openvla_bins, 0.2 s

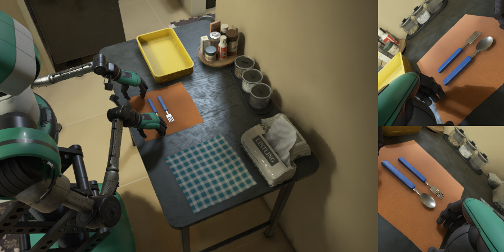R -147 25 1388, 3 61 79, 86 -42 29, 42, tips 15 18 124, 21 75 125, 4 76 125, -12 76 122, -28 78 109. L -228 -125 1507, 3 61 79, -97 20 -12, 42, tips 15 -18 124, 21 -75 125, 3 -76 125, -12 -76 121, -27 -78 110. Base. Camera 1127, -2 -61 -79

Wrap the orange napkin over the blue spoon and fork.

128 131 132 128 128 128 111 128 128 128 128 128 128 128 128 128 128 128 128 128 128 128 128 131 132 128 128 128 113 128 128 128 128 128 128 128 128 128 128 128 128 128 128 128 128 128 128
